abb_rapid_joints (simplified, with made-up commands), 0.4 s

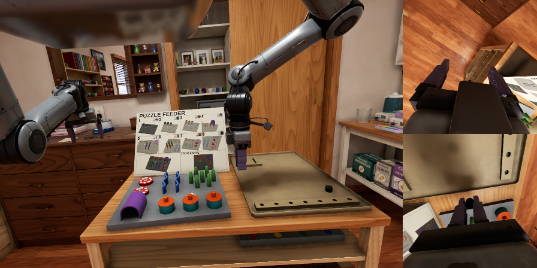R joints 72 56 -114 119 -59 -27 61, 306 -269 98, 0 0 -100, -100 7 0, 19. L joints 12 5 4 101 5 -97 8, 543 326 193, 28 8 -96, 30 -95 0, 94. Torso joints 638. Base. Camera -300 -103 361, 97 -6 -23, -8 -99 -8
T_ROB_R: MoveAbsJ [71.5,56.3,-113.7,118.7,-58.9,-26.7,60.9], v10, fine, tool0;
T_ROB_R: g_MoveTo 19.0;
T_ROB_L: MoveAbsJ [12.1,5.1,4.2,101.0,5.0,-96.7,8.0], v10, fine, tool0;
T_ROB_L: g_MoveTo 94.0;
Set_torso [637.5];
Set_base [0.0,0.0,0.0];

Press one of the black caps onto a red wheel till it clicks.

T_ROB_R: MoveAbsJ [71.3,38.2,-110.6,112.6,-65.0,-25.7,74.3], v300, fine, tool0;
T_ROB_R: g_MoveTo 10.9;
T_ROB_L: MoveAbsJ [12.1,5.1,4.3,101.1,5.0,-96.8,7.9], v10, fine, tool0;
Set_base [0.0,0.1,0.0];
